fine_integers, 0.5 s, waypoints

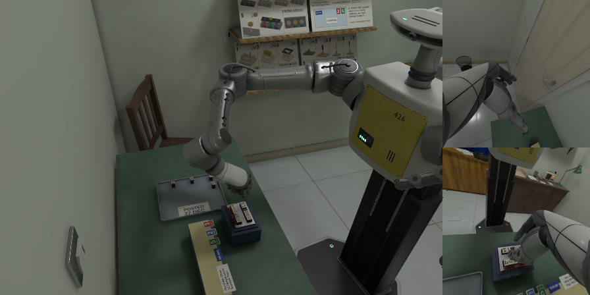R 533 -140 176, -17 -20 -96, -77 64 0, 13, tips 15 30 134, 16 71 136, 7 47 77, -11 44 71. L 502 379 583, 68 -32 -66, -19 -94 27, 104, tips 9 10 133, 25 -112 135, 6 -113 135, -11 -113 131. Base. Camera 888 542 939, -31 -73 -61, -92 39 0
53294,-14028,17552,12299,-26151,1620,1257,1521,3019,13416,1643,7127,13554,673,4666,7711,-1087,4353,7094,50153,37898,58301,25961,-1004,10830,10370,877,989,13310,2492,-11246,13485,646,-11254,13532,-1140,-11327,13128,0,0,0

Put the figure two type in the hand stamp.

56779,-13225,20568,3251,-25441,889,1247,1477,3046,13409,1630,7079,13544,674,4663,7961,-1090,4391,7087,50129,37927,58309,25968,-1018,10839,10370,877,986,13311,2493,-11249,13484,646,-11251,13532,-1141,-11326,13128,-11,65,3
